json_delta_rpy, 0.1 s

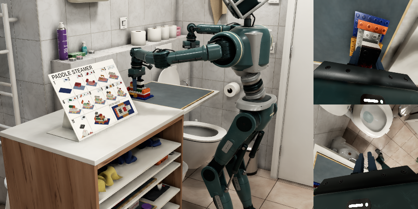R 548 -297 1033, -1 -1 -100, -62 -79 1, 12. L 582 262 936, 1 0 -100, -5 100 0, 32. Base. Camera -767 1927 1506, 56 -77 -30, -81 -59 0

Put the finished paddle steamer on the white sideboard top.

{"left": {"position": {"x": 0.1, "y": -0.1, "z": 3.0}, "grip": 0.00}}
